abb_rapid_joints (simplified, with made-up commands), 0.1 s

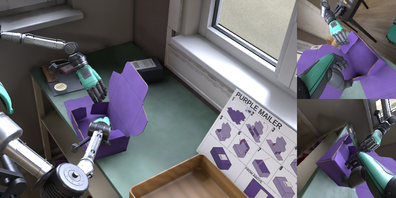R joints 46 54 -73 105 67 -28 -49, 462 -97 81, 43 4 -90, 8 99 8, 33, tips 14 27 124, 19 79 126, 4 71 125, -12 69 121, -27 71 109. L joints 56 44 -67 88 92 -51 -74, 523 109 123, 31 -4 -95, 9 100 -2, 40, tips 15 -19 124, 21 -74 125, 4 -74 125, -12 -75 122, -27 -77 110. Torso joints 291. Base. Camera -32 -1057 1141, 45 64 -62, 83 -55 5
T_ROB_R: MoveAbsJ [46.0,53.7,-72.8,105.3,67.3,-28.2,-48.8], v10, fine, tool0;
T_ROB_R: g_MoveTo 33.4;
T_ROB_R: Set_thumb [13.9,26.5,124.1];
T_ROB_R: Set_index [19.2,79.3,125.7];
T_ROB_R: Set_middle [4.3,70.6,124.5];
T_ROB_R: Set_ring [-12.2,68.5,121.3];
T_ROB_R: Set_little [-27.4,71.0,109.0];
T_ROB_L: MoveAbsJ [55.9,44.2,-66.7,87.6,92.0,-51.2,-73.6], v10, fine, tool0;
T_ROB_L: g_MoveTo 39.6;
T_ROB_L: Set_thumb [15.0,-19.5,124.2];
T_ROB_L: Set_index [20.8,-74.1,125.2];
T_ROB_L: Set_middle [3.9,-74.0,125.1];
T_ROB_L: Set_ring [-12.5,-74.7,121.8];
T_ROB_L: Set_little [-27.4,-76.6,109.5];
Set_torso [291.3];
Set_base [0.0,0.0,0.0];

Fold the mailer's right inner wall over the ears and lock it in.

T_ROB_R: MoveAbsJ [46.1,53.4,-73.0,104.9,66.6,-29.0,-48.4], v40, fine, tool0;
T_ROB_R: g_MoveTo 18.0;
T_ROB_R: Set_thumb [15.9,40.7,120.1];
T_ROB_R: Set_index [20.2,64.4,123.7];
T_ROB_R: Set_middle [4.3,70.9,124.5];
T_ROB_R: Set_ring [-12.4,69.1,120.9];
T_ROB_L: MoveAbsJ [56.7,43.1,-66.9,85.8,92.5,-53.1,-75.7], v80, fine, tool0;
T_ROB_L: g_MoveTo 39.8;
T_ROB_L: Set_thumb [14.8,-19.6,124.5];
T_ROB_L: Set_index [20.8,-73.9,124.8];
T_ROB_L: Set_middle [3.9,-74.2,125.2];
T_ROB_L: Set_ring [-12.4,-74.6,121.7];
T_ROB_L: Set_little [-27.4,-76.8,109.5];
